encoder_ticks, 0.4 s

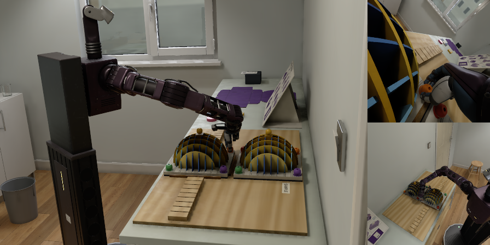R joints 54 87 -81 82 137 -49 -86, 395 -432 48, 6 2 -100, 59 81 5, 18, tips 13 24 105, 19 54 105, 3 56 106, -8 32 49, -18 32 46. Torso joints 689. Base. Camera -744 -1638 683, 58 76 -30, 79 -62 -6
2664,3039,1131,2987,3607,1490,1068,18,13,24,105,19,54,105,3,56,106,-8,32,49,-18,32,46,689,0,0,2048

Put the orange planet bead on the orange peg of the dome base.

2661,3037,1130,2984,3610,1492,1064,31,13,13,105,19,62,105,3,64,106,-8,32,49,-18,32,46,689,0,0,2048
